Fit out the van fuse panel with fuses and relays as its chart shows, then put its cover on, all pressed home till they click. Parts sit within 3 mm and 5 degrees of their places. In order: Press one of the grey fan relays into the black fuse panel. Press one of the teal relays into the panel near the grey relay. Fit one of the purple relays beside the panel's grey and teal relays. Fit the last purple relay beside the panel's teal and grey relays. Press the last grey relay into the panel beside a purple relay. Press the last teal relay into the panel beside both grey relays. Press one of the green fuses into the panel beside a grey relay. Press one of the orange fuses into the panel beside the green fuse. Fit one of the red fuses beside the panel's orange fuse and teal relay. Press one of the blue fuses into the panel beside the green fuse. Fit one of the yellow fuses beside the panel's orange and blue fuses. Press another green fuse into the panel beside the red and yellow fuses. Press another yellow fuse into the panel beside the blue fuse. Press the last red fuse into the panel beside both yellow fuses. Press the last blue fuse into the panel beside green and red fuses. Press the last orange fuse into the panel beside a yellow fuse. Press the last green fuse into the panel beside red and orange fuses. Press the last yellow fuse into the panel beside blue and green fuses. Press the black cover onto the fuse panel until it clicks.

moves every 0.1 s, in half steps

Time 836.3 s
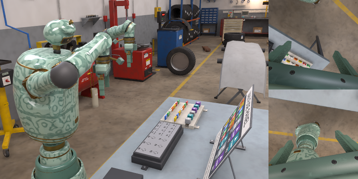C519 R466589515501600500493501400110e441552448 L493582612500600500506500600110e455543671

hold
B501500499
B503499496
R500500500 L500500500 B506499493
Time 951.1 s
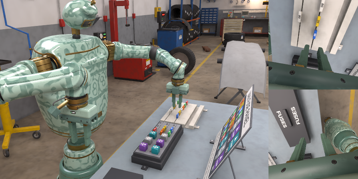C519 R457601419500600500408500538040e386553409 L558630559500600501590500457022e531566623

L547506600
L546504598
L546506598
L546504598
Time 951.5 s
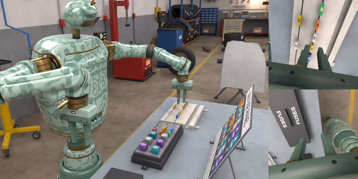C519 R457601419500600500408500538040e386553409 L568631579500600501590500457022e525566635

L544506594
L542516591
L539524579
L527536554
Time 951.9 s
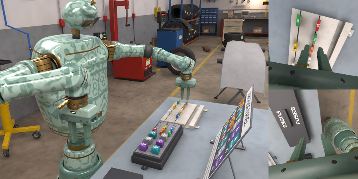C519 R457601420500600500408500538040e386553409 L576634597500600501590501457022e521566640

L514540529
L504528512
hold
hold
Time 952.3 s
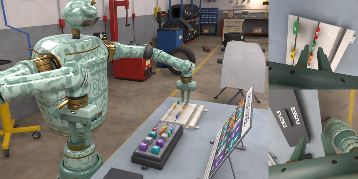C519 R457601419500600500408500538040e386553409 L577639599500600501590501457022e521568641

hold
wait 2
L501512497499500498500
L501524497
L499530498
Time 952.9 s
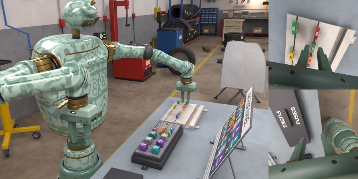C519 R457601419500600500408500538040e386553409 L577642599501600501590500457022e521569640

L498526501
L500518500
L500510500
L499504498
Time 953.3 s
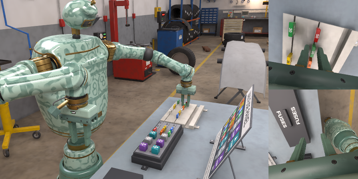C519 R457601419500600500408500538040e386553409 L577646599501600501590500457022e521571639

hold
L498500501
L498500501500500500478
hold
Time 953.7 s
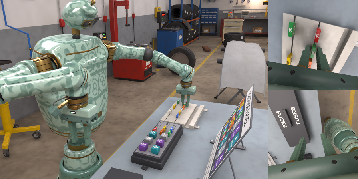C519 R457601419500600500408500538040e386553409 L577646599501600501590500457007e521571639

L500498500
hold
L500494500
L500474500
L499450498
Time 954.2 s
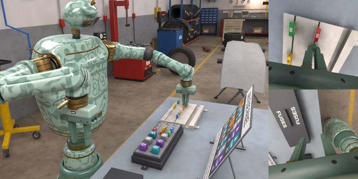C519 R458601419500600500408500538040e386553409 L577644599501600501590500457007e521570640

L494432492
L486428480
L473434460
L462450441e508478494
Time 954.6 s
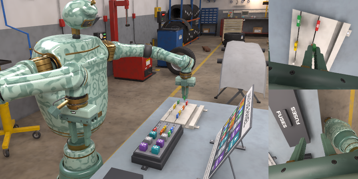C519 R457601420500600500408500538040e386553409 L575630594501600501590499457007e520566641

L453468423
L448482412
L443492408
L443496408
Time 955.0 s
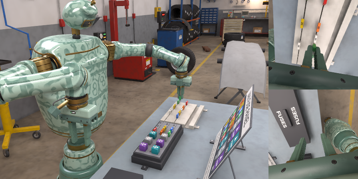C519 R457601419500600500408500538040e386553409 L564626577501600501590499457007e524564637

L443496408
L443496408
L443496408
L443496408
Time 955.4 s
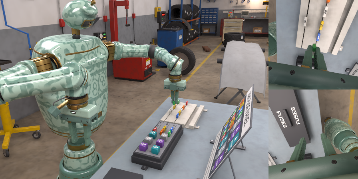C519 R457601419500600500408500538040e386553409 L553625558501600501590499457007e530565626

L443496408
L443496408
L444496409
L443494408
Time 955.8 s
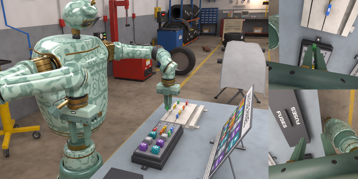C519 R457601419500600500408500538040e386553409 L541624538501600501590499457007e535565610

L443496408
L445502411
L454518425
L463534438
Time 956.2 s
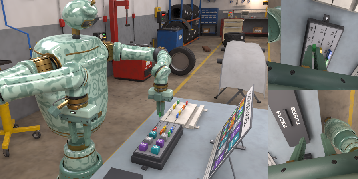C519 R457601419500600500408500538040e386553409 L531626520501600501590500457007e537565591

L477546462
L489546483
L496530497
hold
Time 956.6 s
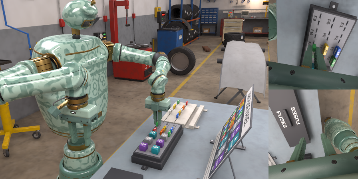C519 R458601419500600500408500538040e386553409 L527634515501600501590500457007e536571585

hold
L501500502
hold
L501506502
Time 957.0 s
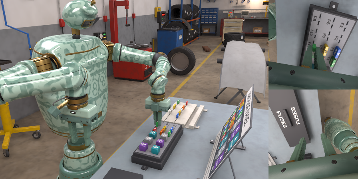C519 R457601419500600500408500538040e386553409 L528634515501600501590499457007e536571586

L499510503
L498514501
L498516501
L500518500
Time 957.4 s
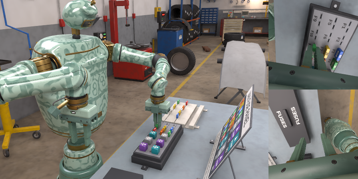C519 R457601419500600500408500538040e386553409 L527637515501600501590499457007e536572586

L501520502
L501524502
L501526502
L501522502
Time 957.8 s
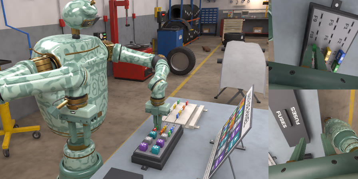C519 R457601420500600500408500538040e386553409 L527640515501600500590499457007e535574586

L501512502
L501504502
L501498502
L501496502
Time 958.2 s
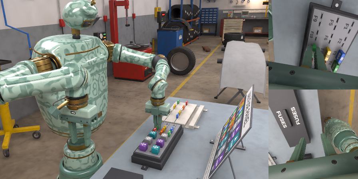C519 R457601419500600500408500538040e386553409 L527639515501600501590500457007e535574586

hold
hold
L498498501
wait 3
L498498501500500500515
hold
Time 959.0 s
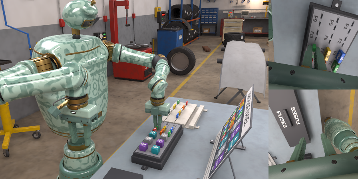C519 R458601419500600500408500538040e386553409 L527639515501600501590499457012e535574586

hold
L501500502
L501490502
L503464505501500502500
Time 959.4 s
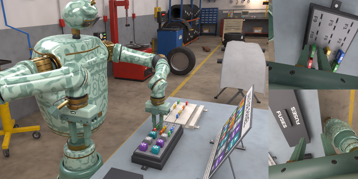C519 R458601419500600500408500538040e386553409 L527638515501600501590499457022e535574586

L510444515
L526446539
L543462564
L553482581
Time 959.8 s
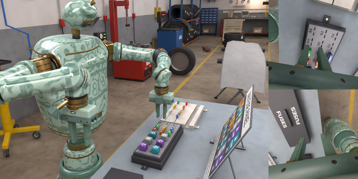C519 R457601419500600500408500538040e386553409 L534628525501600501590500457022e537567594

L557498588
L559506593
L559506593
L561508593
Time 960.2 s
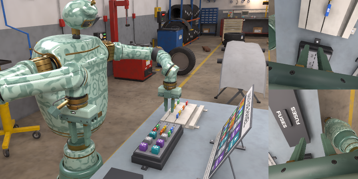C519 R457601419500600500408500538040e386553409 L546629544500600501590500457022e535567612

L561508592
L562508594
L558510590
L555518584
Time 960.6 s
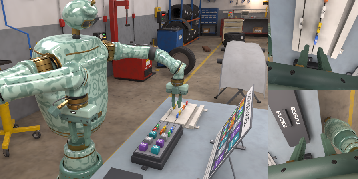C519 R457601419500600500408500538040e386553409 L558631563500600501590500457022e530567626

L546530571
L529540546
L514540524
L504522509
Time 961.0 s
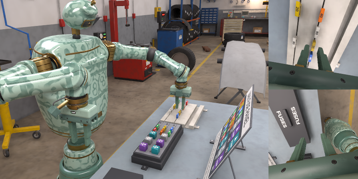C519 R457601419500600500408500538040e386553409 L564639572500600501590501457022e527570631

L501506502
hold
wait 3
L499498498
L498498496
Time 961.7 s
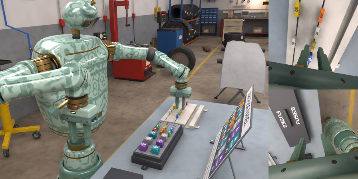C519 R457601419500600500408500538040e386553409 L564639571500600501590500457022e527570631

hold
hold
hold
L499512503499500498500
L499526503
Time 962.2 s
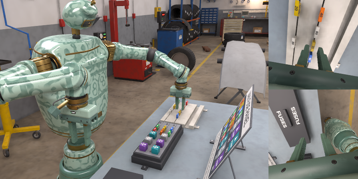C519 R457601419500600500408500538040e386553409 L564640571501600501590500457022e527571631

L498530501
L500526500
L500518500
L498510501
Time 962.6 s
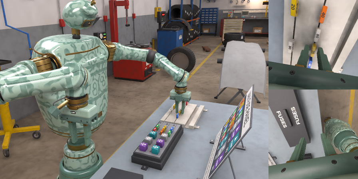C519 R457601419500600500408500538040e386553409 L564646571501600501590500457022e526573630

L498504501
hold
hold
L500500500500500500478
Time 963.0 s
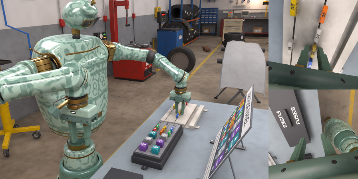C519 R457601419500600500408500538040e386553409 L564646571501600501590500457022e526573630

hold
hold
hold
L498494501
L498472501
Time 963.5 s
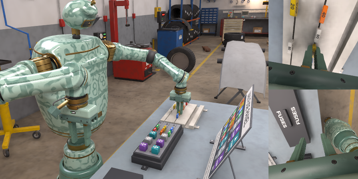C519 R457601419500600500408500538040e386553409 L564646571501600501590500457007e526573630

L499446498
L496426487
L490422471
L483436448
